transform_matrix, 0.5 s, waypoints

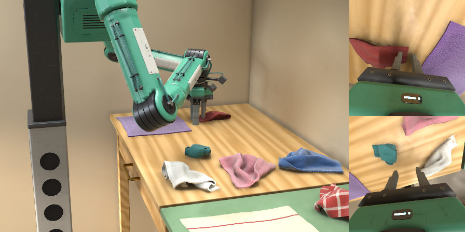R 372 -139 309, -2 -1 -100, -17 -99 2, 50. L 538 316 173, 0 -1 -100, -99 -16 0, 26. Base. Camera -136 -1748 846, 25 92 -30, 97 -26 0
right matrix: 0.985 -0.168 -0.023 0.372 -0.169 -0.986 -0.014 -0.139 -0.020 0.018 -1.000 0.309; gripper: 0.050
left matrix: 0.158 -0.987 0.000 0.538 -0.987 -0.158 -0.009 0.316 0.009 0.001 -1.000 0.173; gripper: 0.026
base: 0.000 0.000 0.000

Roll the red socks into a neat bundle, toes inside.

right matrix: 0.985 -0.168 -0.023 0.372 -0.169 -0.986 -0.014 -0.139 -0.020 0.017 -1.000 0.309
left matrix: 0.158 -0.987 0.002 0.538 -0.987 -0.158 -0.009 0.316 0.009 0.000 -1.000 0.161
